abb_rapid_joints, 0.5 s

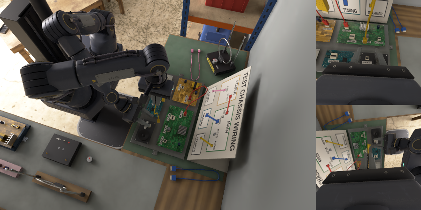R joints 2 26 31 76 -34 93 -61, 481 -177 334, 0 -7 -100, -100 0 0, 2. L joints -86 72 -36 99 127 -21 115, 432 -169 97, 74 0 -67, -1 -100 0, 40. Torso joints 515. Base. Camera 615 -510 1029, -16 41 -90, 95 31 -3
T_ROB_R: MoveAbsJ [2.1,25.6,30.6,76.3,-34.3,93.1,-60.9], vmax, fine, tool0;
T_ROB_R: g_MoveTo 2.1;
T_ROB_L: MoveAbsJ [-86.3,71.6,-36.3,99.1,127.4,-21.5,114.5], vmax, fine, tool0;
T_ROB_L: g_MoveTo 39.8;
Set_torso [515.4];
Set_base [0.0,0.0,0.0];

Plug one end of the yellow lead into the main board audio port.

T_ROB_R: MoveAbsJ [2.1,25.6,30.6,76.2,-34.3,93.1,-60.9], vmax, fine, tool0;
T_ROB_R: g_MoveTo 0.3;
T_ROB_L: MoveAbsJ [-83.4,73.2,-36.6,96.2,126.6,-24.3,112.3], vmax, fine, tool0;
Set_base [-0.1,0.2,0.0];
